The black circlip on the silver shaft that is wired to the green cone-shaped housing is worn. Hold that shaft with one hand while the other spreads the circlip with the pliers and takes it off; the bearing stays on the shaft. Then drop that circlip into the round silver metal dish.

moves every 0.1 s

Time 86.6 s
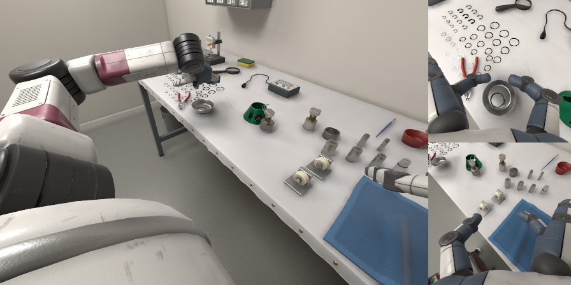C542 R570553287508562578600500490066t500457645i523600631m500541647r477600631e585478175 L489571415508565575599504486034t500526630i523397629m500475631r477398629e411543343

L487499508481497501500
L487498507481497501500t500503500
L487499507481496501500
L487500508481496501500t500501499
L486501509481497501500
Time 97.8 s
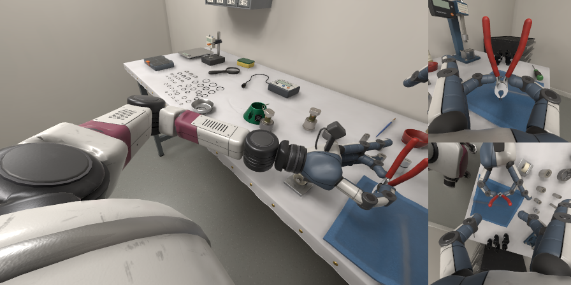C542 R578534294500600500540500592066t500457645i523600631m500541647r477600631e583492217 L579568295593497462462502407019t500523628i523416643m500487631r477420645e454569353

hold
R500502500t500501500i500502498m500498500r500502498
R499506501t500505500i500501499m500493499r500501499
R499512501500499500500t500501500i500502498m500499500r500502498
R499519501i500504496r500504496
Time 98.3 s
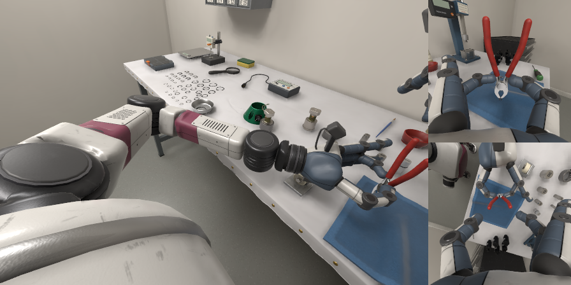C542 R578538295500600500539500592061t500460645i523599632m500538646r477599632e584493217 L579568295593497462462502407019t500523628i523416643m500487631r477420645e454569353

R499523500500499500500i500504496m500502500r500504496
R499522500
R500519500 L500500500
R500517501e503503498
R500515500
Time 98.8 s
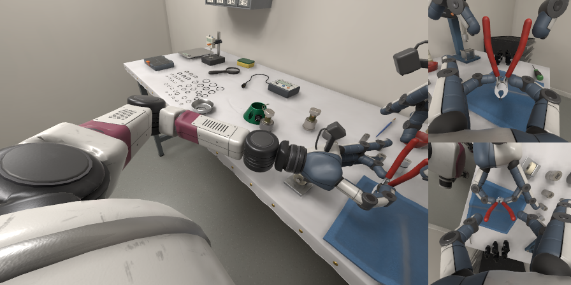C542 R577549295500600500538500592063t500459645i523600632m500539646r477600632e587496217 L579568295593497462462502407019t500523628i523416643m500487631r477420645e454569353

R499511500
R500508500
hold
hold
hold
R500501500500501500500
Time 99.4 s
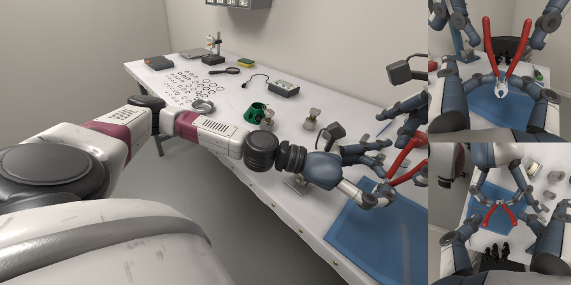C542 R577551295500600500538500592063t500459645i523600632m500539646r477600632e588497217 L579568295593497462462502407019t500523628i523416643m500487631r477420645e454569353

R500503500500503500500t500504500i500503497m500496500r500503497
Rt500505500m500495500
hold
Rt500505500m500495500
Rt500505500m500495500 Lt500494497m500507497
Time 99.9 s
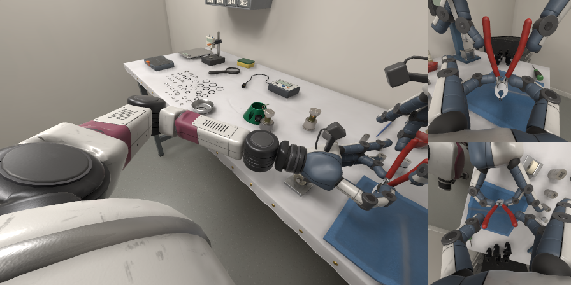C542 R577552295500600500541500591054t500463645i523599632m500535646r477599632e588497216 L579568295593497462462502407019t500523628i523416643m500487631r477420645e454569353

Rm500495500
Rt500505500m500495500
Rt500505500m500501500
Rt500505500
Rt500501500m500496500
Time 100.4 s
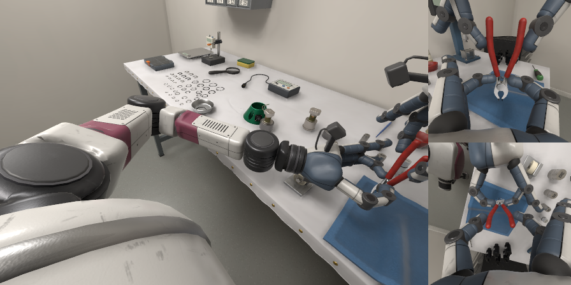C542 R577552295500600500541500591046t500469645i523599632m500532646r477599632e588497216 L579568295593497462462502407017t500522628i523416643m500487631r477420645e454569353

Rt500504499i500502499m500490498r500502499
Rt500507498i500498502m500485497r500498502
Ri500494504m500488497r500494504 Lt500494499m500509497
Rt500509498i500494505m500491498r500494505
Rt500505500i500494505m500496500r500494505
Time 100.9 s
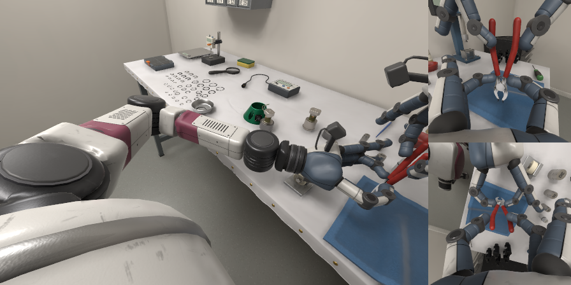C542 R577552295500600500541500591026t500475643i523595636m500518644r477595636e588497216 L579568295593497462462502407015t500520628i523416643m500487633r477420645e454569353

Rt500502501i500493504m500501502r500493504 Lm500510494
Rt500501501i500498501m500501502r500498501
Rt500502500i500499500m500499501r500499500
Rt500503500i500498501r500498501
hold
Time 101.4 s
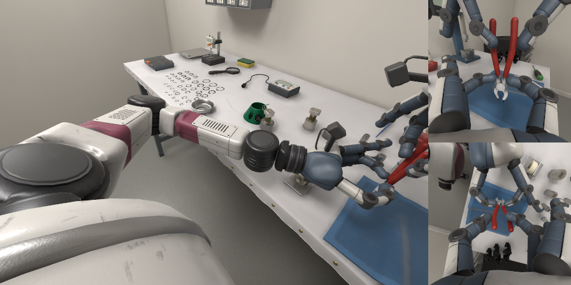C542 R577552295500600500541500591023t500477644i523589639m500518645r477589639e588497216 L579568295593497462462502407014t500520628i523416643m500487633r477420645e454569353

Rt500497501i500502499m500505501r500502499
Rt500486501i500510493m500516501r500510493
Rt500480500i500513491m500523501r500513491
Rt500482500i500511491m500520500r500511491
Ri500506495m500512500r500506495
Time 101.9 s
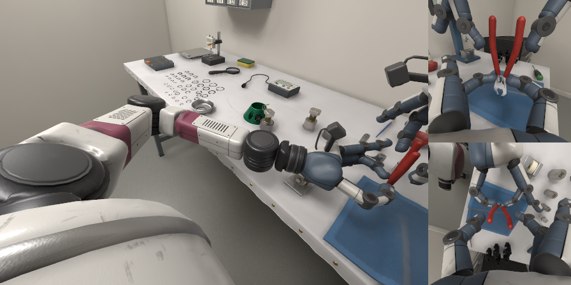C542 R577552295500600500541500591057t500462645i523600632m500537647r477600632e588497216 L579568295593497462462502407014t500520628i523416643m500487633r477420645e454569353

hold
hold
R500499500t500499500
R500494500
R500488500
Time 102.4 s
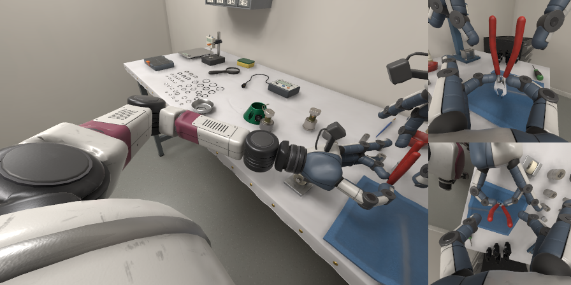C542 R577550295500600500541500591067t500457645i523603629m500542647r477603629e588497216 L579568295593497462462502407014t500520628i523416643m500487633r477420645e454569353

R500481500 Lt500497499m500511493
R500476500
R500473499
R500473499
R500483500
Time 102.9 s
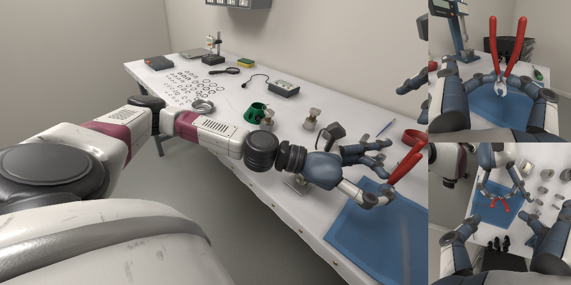C542 R578537295500600500541500591067t500457645i523603629m500542647r477603629e584493217 L579568295593497462462502407015t500520628i523416643m500488632r477420645e454569353

hold
hold
R500500500
hold
Rt500495501i500496503m500505501r500496503
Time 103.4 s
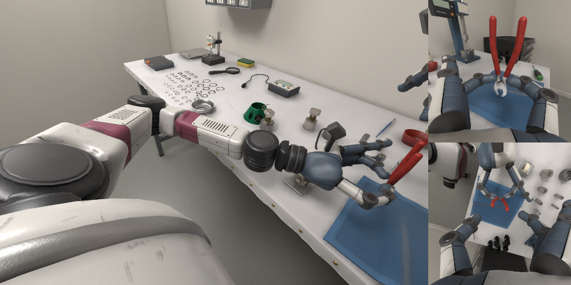C542 R577537295500600500541500591068t500457645i523602629m500542647r477602629e584493217 L579568295593497462462502407015t500520628i523416643m500488632r477420645e454569353

Rt500484503i500487510m500515503r500487510
Rt500474501i500478514m500525501r500478514
Rt500477500i500477514m500525499r500477514
Rt500481497i500483508m500517497r500483508
Ri500491504r500491504
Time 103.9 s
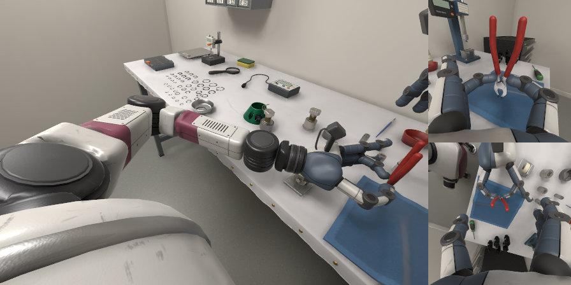C542 R577537295500600500541500591125t500429646i523576646m500572647r477576646e584493217 L579568295593497462462502407015t500520628i523416643m500488632r477420645e454569353

hold
Rt500497499
R500500499501501500500t500503499i500495500m500496500r500495500
R502500495503502502500t500512500i500488500m500488500r500488500 L501499500497499502500
R505500490506504504500t500512500i500488500m500488500r500488500 L503499500493498504500
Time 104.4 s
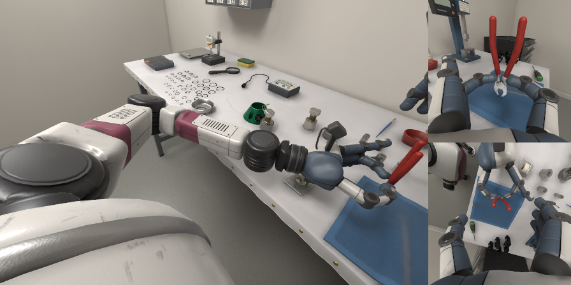C542 R578537294498600503543498590115t500433645i523565647m500565647r477565647e585493215 L580568295593498463463499407015t500520628i523416643m500488632r477420645e454568353

R507501484510506506500t500510500i500489500m500489500r500489500 L504498500488497505500
R509502480513508508500t500507500i500489500m500489500r500489500 L505498501485495506500
R510502478515509508500t500506500i500489500m500488500r500489500 L505498501484494507500
R510502478515509509500t500505500i500489500m500489500r500489500e524507449 L505497500484495507500
R509501478514509509500t500506500i500489500m500488500r500489500 L505497500484495507500
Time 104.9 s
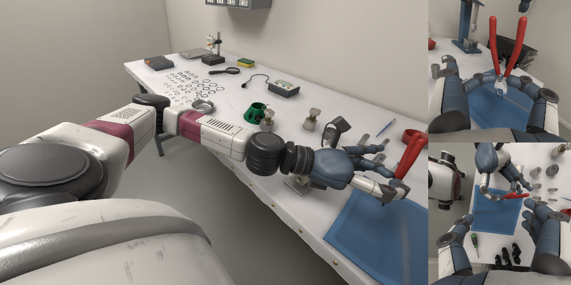C542 R582538284487595529557483580088t500443646i523549647m500548647r477549647e598495192 L582567296596500472473469409015t500520628i523416643m500488632r477420645e457568353

R509501478514509509500t500508500i500488500m500488500r500488500 L505497501483494508500
R509502478514509509500t500509499i500488500m500488500r500488500 L506498501483494508500
R509503478514508509500t500510499i500488500m500488500r500488500 L506498501484495507500
R509503479514508508500t500510500i500488500m500488500r500488500 L505497501484495507500t500497500m500511492
R509503480514509508500t500510500i500488500m500488500r500488500 L505497501484495507500
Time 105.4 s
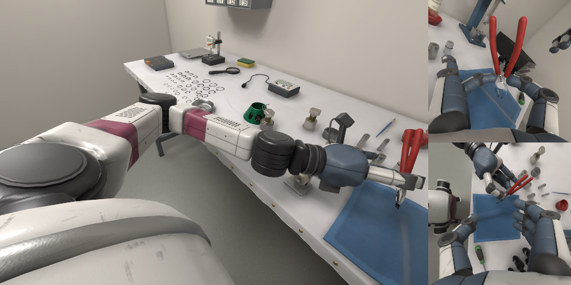C542 R587539273481581555572474564058t500455645i523531647m500530647r477531647e606505165 L585566297598507481489439421015t500521629i523416643m500488632r477420645e462567353

R508504481515509509500t500510500i500495500m500495500r500495500 L505497501484495507500
R507506483515509509500t500511500i500494500m500495500r500494500 L506497502484494507500
R507507485514509508500t500512500i500496500r500496500 L506497502484494508500
R506508488514508508500t500512500 L505497501484495508500
R505509490514508509500t500501500m500498500 L505497501484495507500e510502499
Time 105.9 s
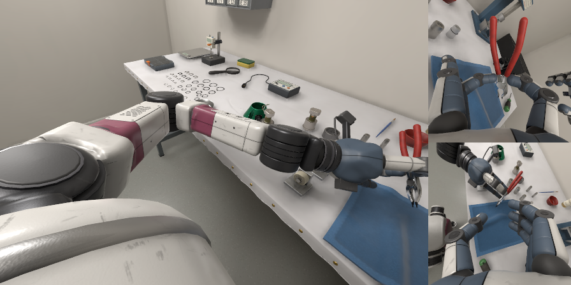C542 R591542265481559578586471543036t500470645i523524647m500524647r477524647e605518143 L588565298598516487506418443015t500521629i523416643m500488632r477420645e468566353

R505511493514509509500t500504499i500497499m500497499r500497499 L506497502483494507500
R504513496514509508500t500503500i500499500m500499500r500499500 L506498502483494507500
R503515499514509508500t500505499i500498499m500498499r500498499 L505497502484495507500
R502517503515509508500t500507498i500497499m500497499r500497499 L505497501484495508500
R502518506514509508500t500501500i500501500m500501500r500501500 L506497501484495507500
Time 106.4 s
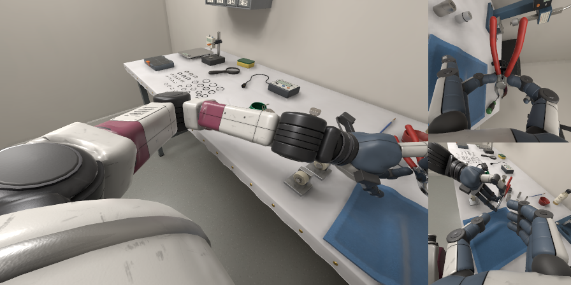C542 R593549265488534593595477520028t500475644i523521646m500521646r477521646e602529131 L591564298596526490523407472015t500521629i523416643m500488632r477420645e473566352

R500516507512507507500t500502500i500499500m500500501r500499500 L505497501486495506500
R498513507511506506500t500501501i500502501m500502501r500502501 L503498501489496505500
R498513506510505506500t500501500i500500501m500499500r500500501 L503498501490497505500
R500513506510506506500t500501501i500502501m500501500r500502501 L503498501492497504500
R500513506510507505500i500501500r500501500e500549504 L503498501493498503500
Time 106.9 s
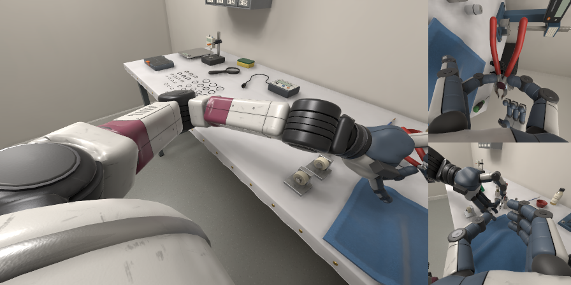C542 R592556269496514599599485506029t500475645i523522647m500522647r477522647e604545132 L593563299594533491532406492016t500521630i523416643m500488632r477420645e477564352

R501514506510507505500e497547505 L502499500495498502500
R501512506510506505500 L501499500497499501500
R501510505508505505500
R500506503
R500503501502501501500
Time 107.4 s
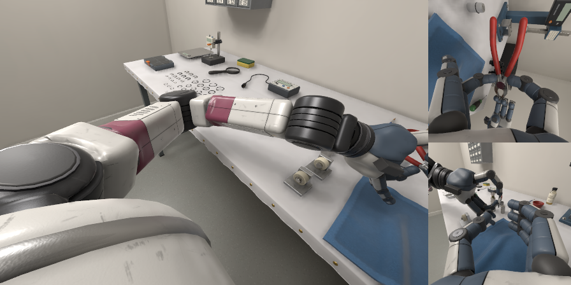C542 R592561271504502600600492496029t500476645i523523647m500523647r477523647e602564134 L593563299594534490534406496016t500521630i523416643m500488632r477420645e478564351

hold
hold
R500500506
R500500513500501499500
R501500521
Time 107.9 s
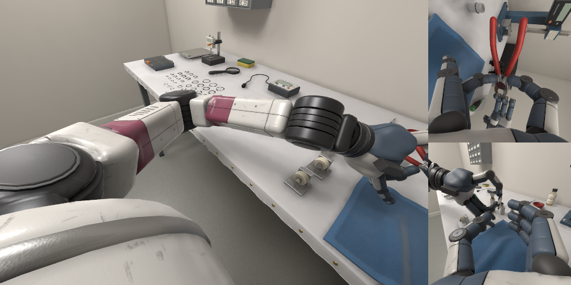C542 R593561275505501600600492495029t500476645i523523647m500523647r477523647e603566137 L593563299594534490534406496016t500521630i523416643m500488632r477420645e478564351

R501500525499502499500
R501500524
R501499521
R501500518 L500500500
R501500516
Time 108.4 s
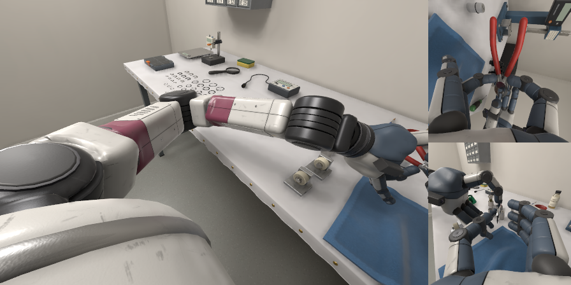C542 R593561286506502600599491494029t500476645i523523647m500523647r477523647e607569150 L593563299594534490534406496016t500521630i523416643m500488632r477420645e478564351

R501501515 Lt500495498m500510494
R501500514
R500500511
R500500508
hold
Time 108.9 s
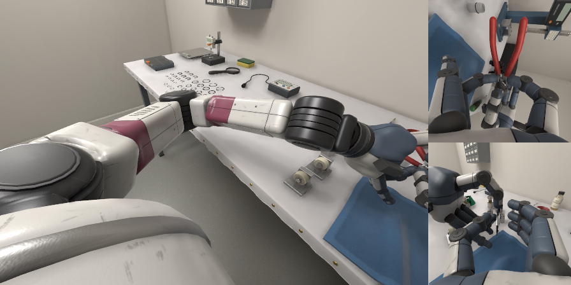C542 R594561292506502600599491494029t500476645i523523647m500523647r477523647e609570157 L593563299594534490534406496016t500521629i523416643m500488632r477420645e478564351

hold
R500500500
hold
Rt500505500i500496500m500496500r500496500
R499500500t500504499i500498500m500499500r500498500
Rt500507498i500496499m500497499r500496499
R499500501t500506500i500495500m500495500r500495500
hold
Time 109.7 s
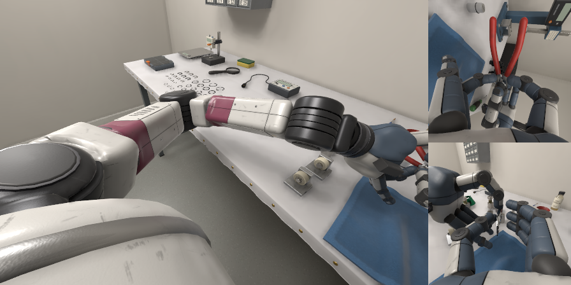C542 R593561293506502600599491494020t500482644i523519646m500519646r477519646e609570158 L593563299594534490534406496016t500521629i523416643m500488632r477420645e478564351

Rt500504500i500496500m500496500r500496500
Rt500505500i500495500m500495500r500495500
Rt500505500i500495500m500495500r500495500
Rt500504500i500495500m500495500r500495500
Rt500505500i500495500m500495500r500495500
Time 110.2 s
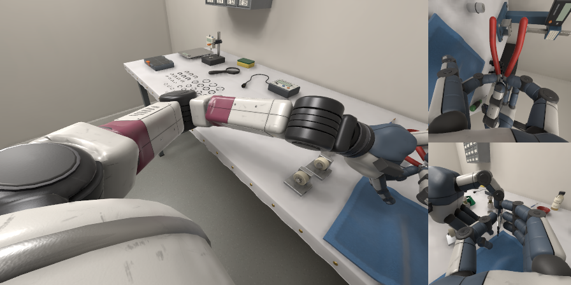C542 R593561293506502600599491494007t500488645i523512647m500512647r477512647e609570158 L593563299594534490534406496016t500521629i523416643m500488632r477420645e478564351

Rt500505500i500495500m500495500r500495500
Rt500499500i500495500m500499500r500498500 Lt500494498m500508496r500500499
Ri500495500r500501500 Lt500495498m500504499
Rt500505498i500498499m500497499r500498499 Lt500498501i500481486m500498504r500477484
Rt500511496i500497498m500494498r500495498 Lt500496501m500498504
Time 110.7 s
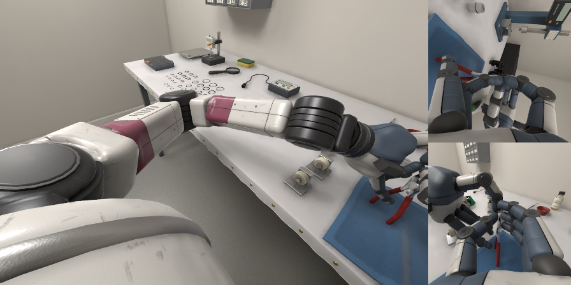C542 R593561293506502600599491494002t500489645i523506647m500509647r477509647e609570158 L593563299594534490534406496000t500515628i523413641m500498627r477415642e478564351

Rt500514494i500496497m500492497r500493497 Lt500495501
Rr500494498 Lt500494500
Ri500497499 Lt500495500
Rt500503499i500500501m500496498r500500501 Lt500495500
Rt500501500i500503501m500497499r500503501 L498500500t500500499
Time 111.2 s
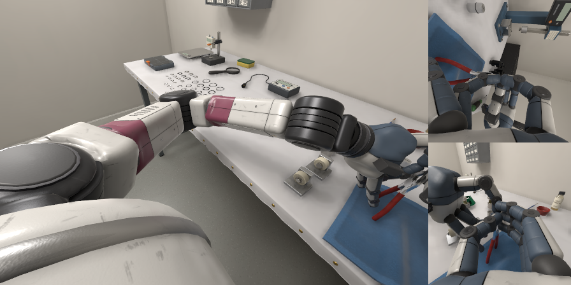C542 R593561293506502600599491494000t500497642i523502644m500509647r477503645e609570158 L593563299594534490534406496000t500510629i523397629m500495631r477398629e478564351

Rt500492502i500510502m500503500r500509502 L495499500t500499499i500502502m500504498r500503503
Rt500484502i500515502m500508500r500515502 L491499501i500504503m500505498r500504504
Rt500483502i500515502m500510500r500514501 L487499502i500505504r500505504
Ri500510501m500508500 L485499502t500501500i500502502m500500499
R500500501i500505500 L484499501t500512502i500498499m500487501r500499499
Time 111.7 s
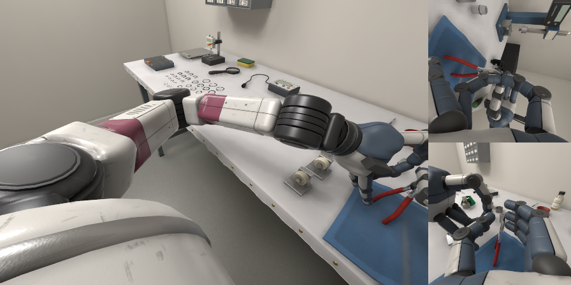C542 R593561293506502600599491494019t500481645i523518647m500518647r477518647e609570158 L588562300594534490534406496000t500510629i523402633m500496631r477403633e473564353

L487499501t500521503i500496497m500475502r500495496
R500500502 L490499501t500522501i500497497m500474501r500495496
R500501502500500501500 L494500501t500516500
R500504501500501502500
R499507500501501503500 L500500500
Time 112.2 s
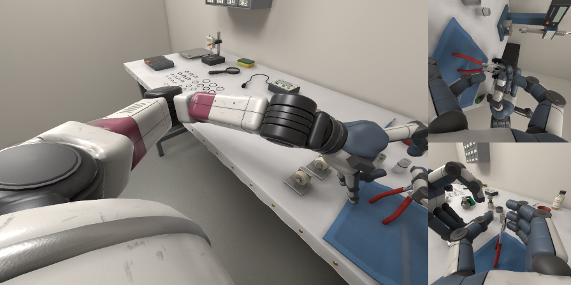C542 R593562294506502600600492494024t500478645i523520647m500520647r477520646e609571159 L583562300594534490534406496046t500532630i523398629m500468632r477398630e469563354

R499509500501502504500
R499510500501502505500
R499511500501502505500
R499511500501502505500
R498511500501502506500
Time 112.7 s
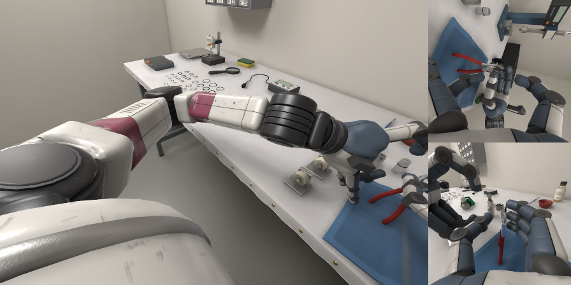C542 R593567294510501600600501490024t500478645i523520647m500520647r477520646e606578159 L583562300594534490534406496050t500535630i523398629m500467632r477398629e469563354

R498510500501502505500
R499507500501502503500
R499504500501501502500
R500502500500500501500
hold
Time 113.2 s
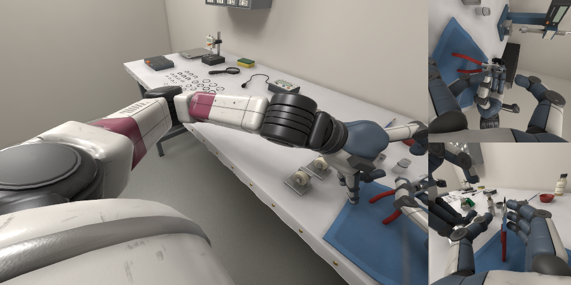C542 R592570294512500599599507488024t500478645i523520647m500520647r477520646e603583159 L583562300594534490534406496050t500535631i523398629m500467632r477398629e469563354

hold
Rt500501500i500499500m500499500r500499500
Rt500505500i500495500m500495500r500495500
hold
Rt500505500i500495500m500495500r500495500
Rt500505500i500495500m500495500r500495500
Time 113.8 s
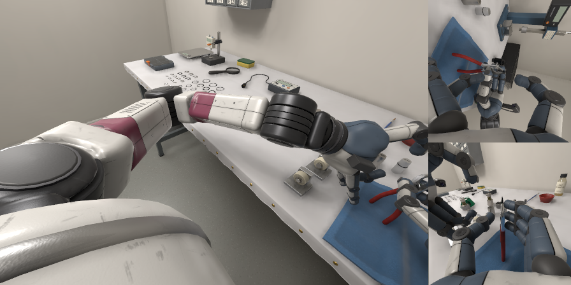C542 R592570294512500599599507488015t500483645i523516647m500515647r477515647e603583159 L583562300594534490534406496050t500535631i523398629m500467632r477398629e469563354

Rt500505500i500495500m500495500r500495500
Rt500505500i500495500m500494500r500495500
Rt500505500i500495500m500494500r500495500
Rt500505500i500495500m500494500r500495500
Rt500501500i500495500m500499500r500495500
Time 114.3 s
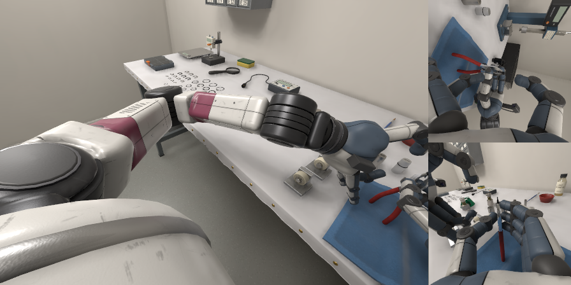C542 R592570294512500599599507488003t500488645i523509647m500509648r477509647e603583159 L583562300594534490534406496050t500535631i523398629m500467632r477398629e469563354

Rt500503498i500499499m500498498r500499499
Rt500506497i500499499m500496498r500498499
Rt500509496i500498498m500495498r500497498
hold
Ri500497499
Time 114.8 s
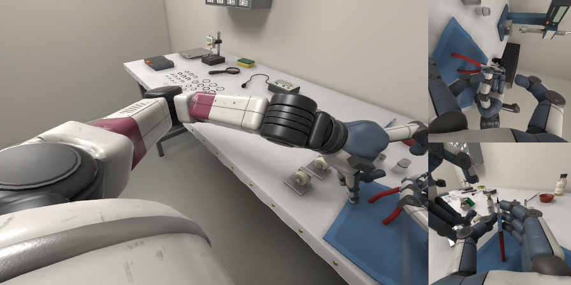C542 R592570294512500599599507488002t500489645i523508646m500508647r477508647e603583159 L583562300594534490534406496050t500535631i523398629m500467632r477398629e469563354

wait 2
Rt500509496i500496498m500494498r500496498
Rt500511495i500495498m500493497r500495498
R499498500
R499496500i500495498
R500494501t500511495
R500492500
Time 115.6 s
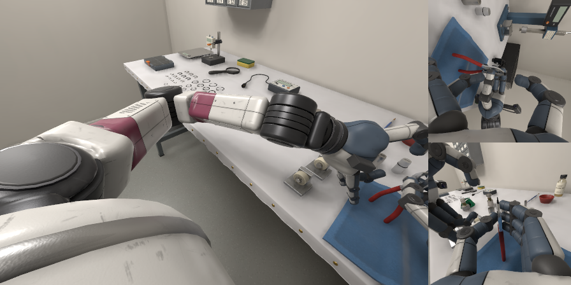C542 R592569294512500599599507488001t500489645i523508646m500508647r477508646e604582159 L583562300594534490534406496050t500535631i523398629m500467632r477398629e469563354

R500491500
R500490500
R500494500
R500498500
hold
hold
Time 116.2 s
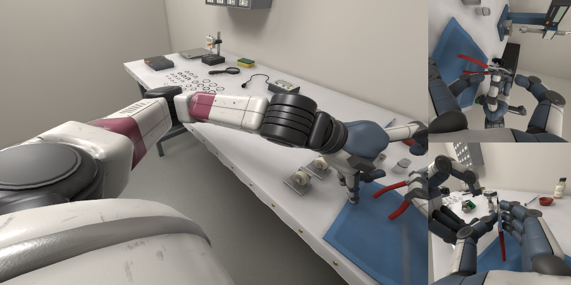C542 R592566294512500599599507488001t500489645i523508646m500508647r477508646e605579160 L583562300594534490534406496050t500535631i523398629m500467632r477398629e469563354

R499496500501500499500 L496497502501502502500
R499493500501499497500 L491493504501503503500
R498488501501498495500 L485488507502505505500
R497486501501498493500 L482485509503507507500
R495486503501498491500 L481484510503508508500
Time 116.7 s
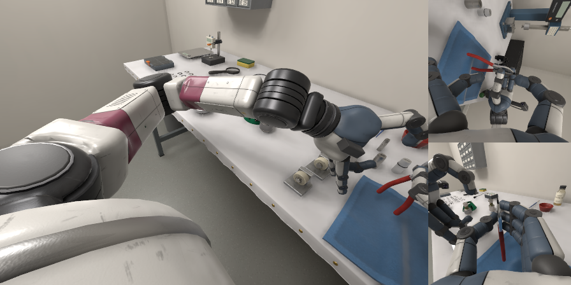C542 R591561294509498600600500491001t500489645i523508646m500508647r477508646e607576161 L578558303590541485540409491050t500535631i523397629m500467632r477398629e462554356

R493488505502497490500 L480484509503508508500
R491491507502496489500 L480483510503508508500
R489494507502496489500 L481483510502508508500
R488497508502496489500 L481484509502508508500
R487499509502496489500 L481485509503508508500e492491500
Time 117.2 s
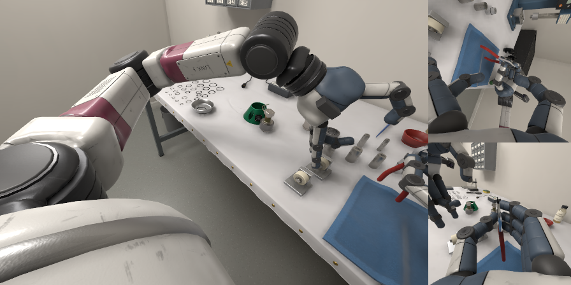C542 R586557298502494600598481497001t500489645i523508646m500508647r477508646e608573165 L567549308580554475550416480050t500535631i523397629m500467632r477398629e453543357

R488499509502496489500 L481485510503508508500
R488499510502496489500 L482486510503508508500
R488499509502497488500 L483487510503508508500
R487499509502497488500 L485488510503508508500
R487500509502496489500 L486490511503508508500
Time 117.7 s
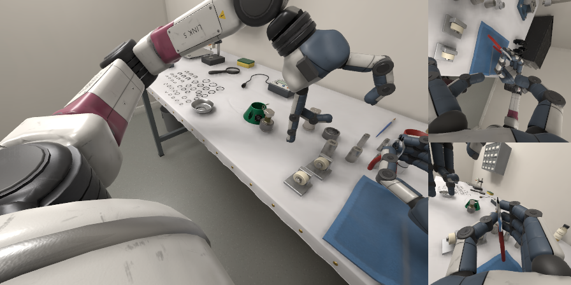C542 R579556303494490599592460502001t500489645i523508646m500508647r477507646e609573170 L557542313567567468558425467050t500535631i523397629m500467632r477398629e451538357

R488500510502496489500 L487492512503508508500
R488500509502496489500e499500511 L488493513503507508500
R488499509502496489500 L489494513503507508500
R488499509502496489500 L490496513503508508500
R487500510502496488500 L492497514503508508500
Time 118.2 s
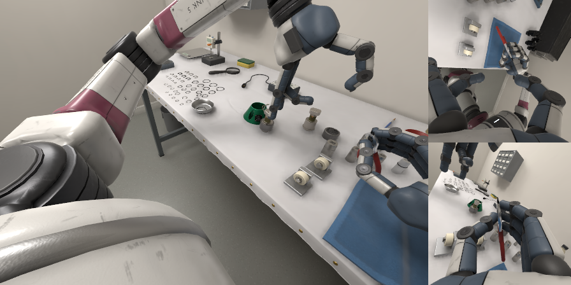C542 R573556308484489598581442506001t500489645i523508646m500508647r477507646e609572177 L551539320552577463562436454050t500535631i523397629m500467632r477398629e454535357

R487501510502496488500 L493498515503508508500
R487500509502497489500 L493499515503508508500
R487501509502497489500 L494501515503507508500
R487501510502496489500 L495502516503507508500
R487501510502496489500 L496502516503507508500
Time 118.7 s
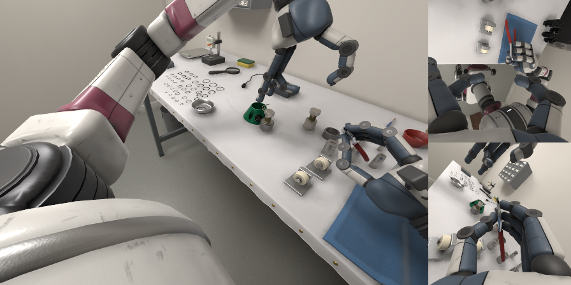C542 R566557313477489597568427508001t500489645i523508646m500508647r477507646e610569184 L547539328536585461563447443050t500535631i523397629m500467632r477398629e460532356

R487501510502496488500 L497503516503508508500e512491498
R487501510502496488500 L497504517503508508500e512489498
R486502510502496489500 L497504517504507508500e512490498
R486503511502497489500 L498505517504507508500e511488497
R486502511502497488500 L498504517503508507500e510485496
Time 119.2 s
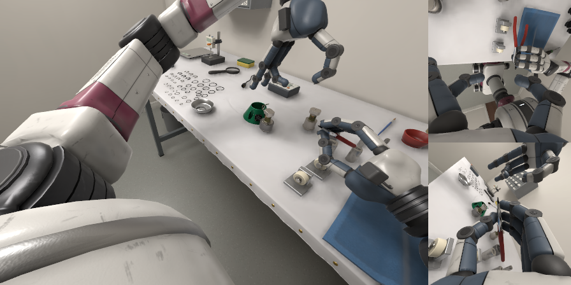C542 R558558319467492594549413510001t500489645i523508646m500508647r477507646e609565191 L545541338516591462561461431050t500535631i523397629m500467632r477398629e466527355

R485502510502496488500 L497504517503508507500e510485496
R485504510501496489500 L498505516504507508500e511486495
R487505512501497489500 L499506516504507508500e512486495
R484504511502496488500 L499505515504508507500e512486494
R484505511502496488500 L499509514503508508500e514489494
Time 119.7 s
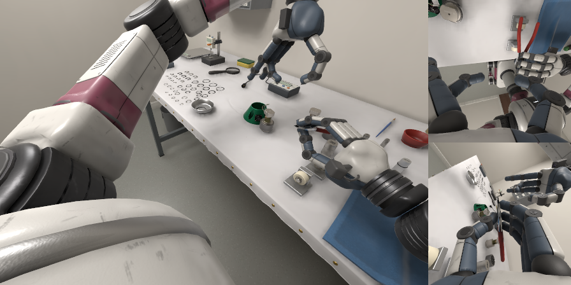C542 R550560325459497591528404509001t500489645i523508646m500508647r477507646e609560200 L543544347498594467554473420050t500535631i523397629m500467632r477398629e473520352

R485505511502496489500 L502512511503507508500e514490494
R485505511502497489500 L505514503503505505500e511492496
R485504511502497489500 L507515496502503503500e507492496
R484504511502496488500 L508515491e504493497
R485505511502496489500 L508514489e502495498
